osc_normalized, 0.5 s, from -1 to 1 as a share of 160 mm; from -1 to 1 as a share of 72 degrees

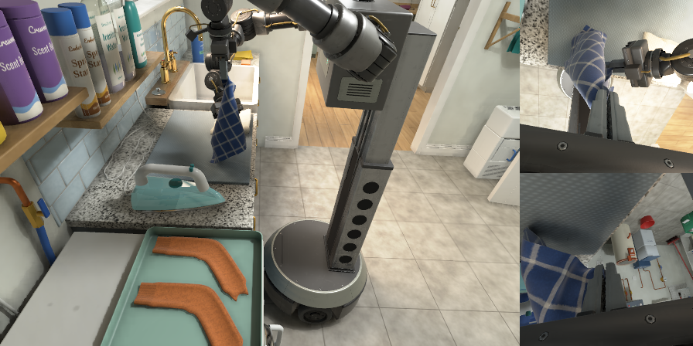R 424 42 110, -44 63 -64, -82 -57 -1, 2. L 454 93 343, -4 -18 -98, 6 -98 18, 2. Base. Camera 300 1041 681, 2 -80 -61, -100 -6 5

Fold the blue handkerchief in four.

[0.155, -0.050, 0.136, -0.049, -0.039, -0.055, 0.99, 0.126, 0.067, -0.025, 0.008, -0.080, -0.241, 1.00, 0.000, 0.000, 0.000]
